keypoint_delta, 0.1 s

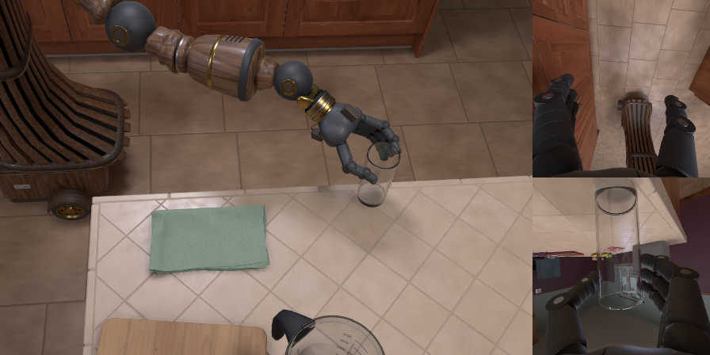R 288 1014 706, 76 43 -49, 54 0 84, 56, tips 0 -39 145, 23 35 147, 0 35 146, -23 32 146. L 92 1084 1634, 0 100 0, 10 0 -100, 126, tips 0 76 145, 23 -74 147, 0 -74 147, -23 -74 147. Camera 2036, 5 84 55, 100 -6 0

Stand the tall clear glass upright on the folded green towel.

R490472499504500508491499481t500518497i500490498m500490498r500491498 L498500501501499500501499500
